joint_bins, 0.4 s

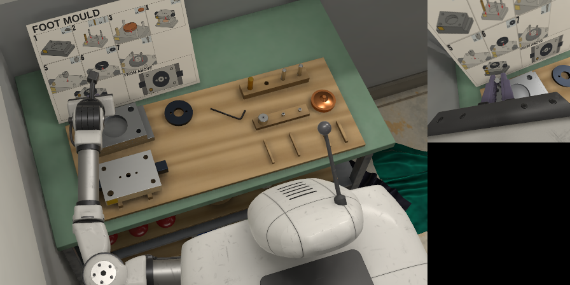R joints -85 91 81 98 92 54 -7, 818 281 157, 70 -10 -70, -14 -99 0, 11. Torso joints 562. Base. Camera -196 278 1684, 46 -15 -88, -30 -95 1

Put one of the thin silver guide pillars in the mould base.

126 117 138 125 135 119 137 0 128 128 128 128
